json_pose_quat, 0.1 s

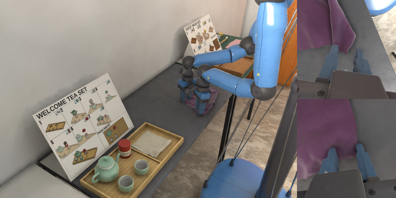R 441 43 16, 0 -1 -100, 45 89 0, 35. L 314 131 34, 0 0 -100, -76 65 0, 30. Base. Camera -131 1283 863, 47 -70 -54, -83 -56 1
{"right": {"position": [0.441, 0.043, 0.016], "rotation": [0.002, 0.234, 0.972, -0.003], "gripper": 0.035}, "left": {"position": [0.314, 0.131, 0.034], "rotation": [0.000, 0.416, -0.909, 0.000], "gripper": 0.030}, "base": [0.000, 0.000, 0.000]}

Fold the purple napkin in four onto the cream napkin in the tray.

{"right": {"position": [0.442, 0.043, 0.014], "rotation": [0.002, 0.234, 0.972, -0.002]}, "left": {"position": [0.313, 0.131, 0.020], "rotation": [0.000, 0.417, -0.909, 0.000]}}
